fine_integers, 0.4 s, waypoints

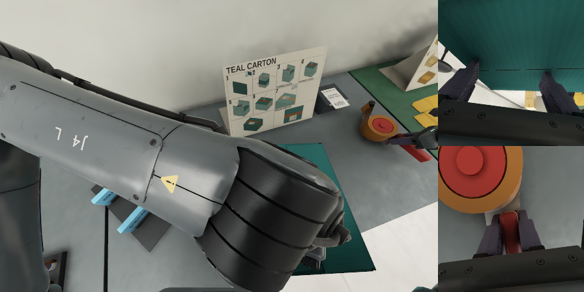R 522 -765 42, 39 7 -92, 47 -87 13, 26. L 203 -192 251, -16 -52 -84, 96 -30 0, 94. Base. Head 0 64. Camera 222 0 599, 44 0 -90, 0 -100 0
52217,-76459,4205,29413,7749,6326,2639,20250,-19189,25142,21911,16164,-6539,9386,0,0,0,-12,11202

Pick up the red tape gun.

52245,-76478,9014,29407,7712,6515,0,20256,-19134,24858,22002,16265,-6300,9400,6,6,5,-51,11204
